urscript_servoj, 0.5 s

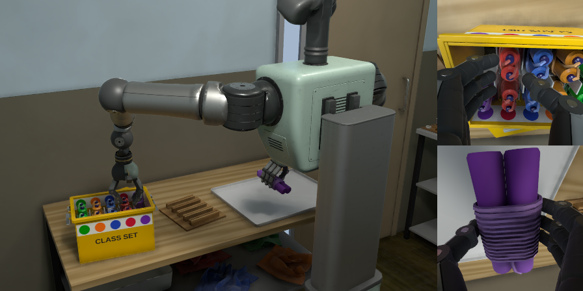R joints 53 58 -78 95 -53 -12 18, 522 -277 134, 18 26 -95, -16 96 23, 67, tips 0 -44 145, 23 41 146, 0 41 146, -23 41 146. L joints 95 45 -124 80 -60 8 19, 579 362 208, 2 -1 -100, 31 95 0, 32, tips 0 25 144, 23 -22 146, 0 -25 146, -23 -25 147. Torso joints 930. Base. Camera -846 928 963, 78 -53 -35, -56 -83 -1
servoj([0.9281, 1.0063, -1.3642, 1.6512, -0.9326, -0.2135, 0.3205]) # right
rq_move(119) # right
set_thumb([0.000, -0.044, 0.145]) # right
set_index([0.023, 0.041, 0.146]) # right
set_middle([0.000, 0.041, 0.146]) # right
set_ring([-0.023, 0.041, 0.146]) # right
servoj([1.6593, 0.7803, -2.1574, 1.4017, -1.0405, 0.1429, 0.3297]) # left
rq_move(189) # left
set_thumb([0.000, 0.025, 0.144]) # left
set_index([0.023, -0.022, 0.146]) # left
set_middle([0.000, -0.025, 0.146]) # left
set_ring([-0.023, -0.025, 0.147]) # left
set_torso([0.930])
set_base([0.000, 0.000, 0.0000])

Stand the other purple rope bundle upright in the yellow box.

servoj([0.8677, 1.0436, -1.3508, 1.8105, -0.6224, -0.1547, 0.1152]) # right
rq_move(149) # right
set_thumb([0.000, -0.013, 0.138]) # right
set_index([0.023, 0.022, 0.144]) # right
set_middle([0.000, 0.022, 0.144]) # right
set_ring([-0.023, 0.022, 0.144]) # right
servoj([1.8075, 0.7667, -2.1463, 1.4897, -1.1652, 0.1987, 0.0648]) # left
set_thumb([0.000, 0.027, 0.144]) # left
set_index([0.023, -0.024, 0.146]) # left
set_middle([0.000, -0.024, 0.146]) # left
set_base([0.000, 0.000, -0.0002])
